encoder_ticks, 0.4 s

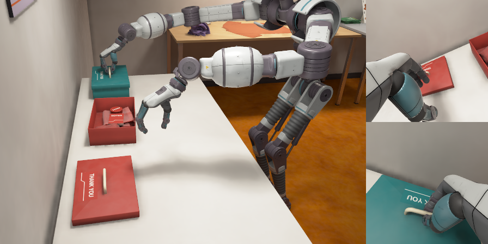R joints 100 44 -81 62 64 -51 45, 968 -401 106, 2 17 -99, 95 -31 -3, 0, tips 20 50 152, 28 62 154, 6 59 151. L joints 107 54 -88 77 60 -50 40, 924 439 175, 9 1 -100, -99 -12 -9, 62, tips 21 -17 153, 30 -99 155, 6 -99 155. Torso joints 463. Base. Camera 1206 1530 789, -30 -83 -47, -94 33 2
3181,2550,1130,2750,2780,1467,2565,0,20,50,152,28,62,154,6,59,151,3263,2663,1050,2921,2736,1479,2508,62,21,-17,153,30,-99,155,6,-99,155,463,0,0,2048

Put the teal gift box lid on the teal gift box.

3184,2553,1117,2754,2785,1470,2569,0,25,74,142,29,45,146,6,56,150,3265,2660,1050,2918,2737,1477,2507,62,22,-17,153,30,-99,155,6,-99,155,463,0,0,2048
